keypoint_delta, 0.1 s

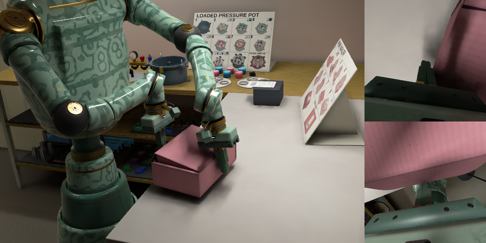R -112 619 1283, 5 100 -3, -52 0 -86, 0. L 72 640 1162, 16 98 -10, -84 19 50, 0. Base. Camera 1480, -3 38 92, 100 8 0

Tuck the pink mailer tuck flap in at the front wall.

R500499500507498495507498495 L496501502501499499509496494 B500500500
